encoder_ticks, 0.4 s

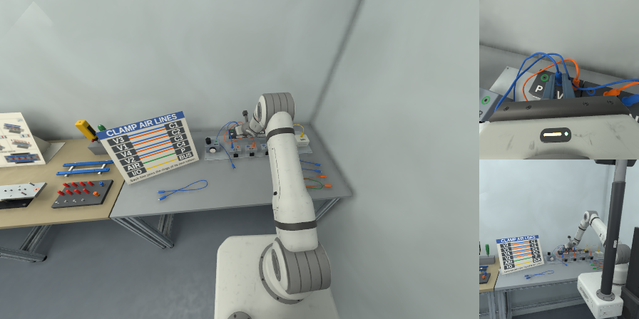R joints -4 56 86 133 24 -148, 835 123 97, 75 35 -56, 43 -90 1, 12. Torso joints 528. Base. Camera 1 147 755, 65 -3 -76, -4 -100 0
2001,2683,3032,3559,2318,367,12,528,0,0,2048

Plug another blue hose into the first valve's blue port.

1999,2703,3023,3583,2327,342,0,527,0,0,2048
